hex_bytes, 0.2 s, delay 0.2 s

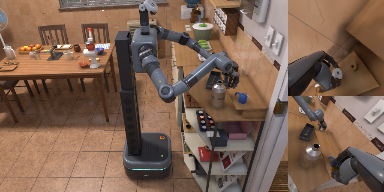R 477 789 1234, 0 100 0, 80 0 60, 13, tips 17 34 122, 25 62 124, 6 64 124, -14 59 121. L 689 991 1751, 6 96 28, -99 9 -9, 13, tips 12 -26 123, 25 -66 125, 6 -44 67, -13 -41 59. Base. Camera 1036, -4 56 83, 100 6 0

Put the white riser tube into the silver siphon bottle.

800800800800800800FFF8008008008008008008008008008008008008998996257CF9367D2FF28008008008008008008007F97F47FE7F77F2800800800
